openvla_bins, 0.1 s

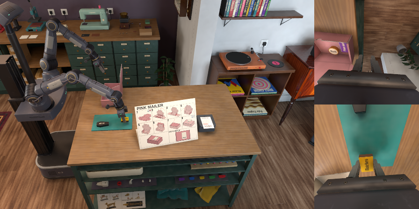R -245 109 1690, 17 73 66, -12 -65 75, 37. L -477 -304 1997, 37 69 63, -5 -66 75, 24. Base. Camera 1249, 1 -75 -66

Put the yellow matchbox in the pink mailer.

113 114 128 128 130 128 82 128 128 128 128 128 128 56 128 128 128
